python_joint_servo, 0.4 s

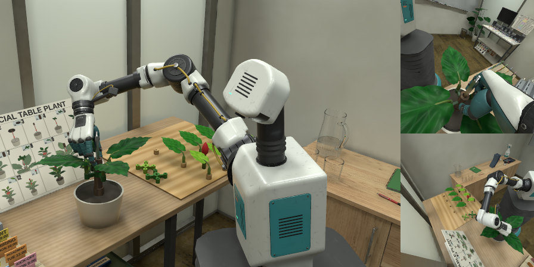R joints -24 127 73 -8 85 89, 444 -376 212, -29 9 -95, 28 96 1, 22, tips 15 22 124, 15 73 125, 7 44 67, -10 40 59, -22 40 54. Torso joints 221. Base. Camera 390 825 823, -19 -90 -40, -98 18 6
arm.servo_j([-0.423, 2.216, 1.282, -0.147, 1.490, 1.547])
arm.gripper.move(0.022)
arm.move_thumb(0.015, 0.022, 0.124)
arm.move_index(0.015, 0.073, 0.125)
arm.move_middle(0.007, 0.044, 0.067)
arm.move_ring(-0.010, 0.040, 0.059)
arm.move_little(-0.022, 0.040, 0.054)
torso.move(0.221)
base.move(0.000, 0.000, 0.000)

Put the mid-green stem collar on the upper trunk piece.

arm.servo_j([-0.421, 2.242, 1.243, -0.122, 1.530, 1.551])
arm.gripper.move(0.023)
arm.move_thumb(0.015, 0.020, 0.124)
arm.move_index(0.015, 0.072, 0.126)
arm.move_middle(0.007, 0.044, 0.074)
arm.move_ring(-0.010, 0.040, 0.064)
arm.move_little(-0.021, 0.039, 0.060)
